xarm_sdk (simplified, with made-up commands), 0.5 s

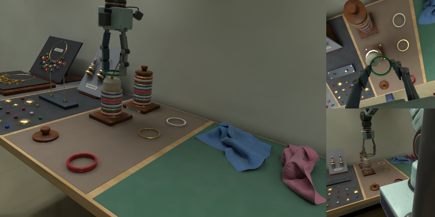R 584 71 191, -1 -1 -100, -4 -100 1, 71. Base. Camera 14 -524 355, 78 53 -34, 59 -80 9
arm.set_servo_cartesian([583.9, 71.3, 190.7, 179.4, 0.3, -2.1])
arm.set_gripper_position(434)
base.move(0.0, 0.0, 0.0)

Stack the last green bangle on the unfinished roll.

arm.set_servo_cartesian([600.5, 96.1, 182.5, 179.5, 0.0, -2.1])
arm.set_gripper_position(412)
base.move(-0.1, 0.0, 0.0)
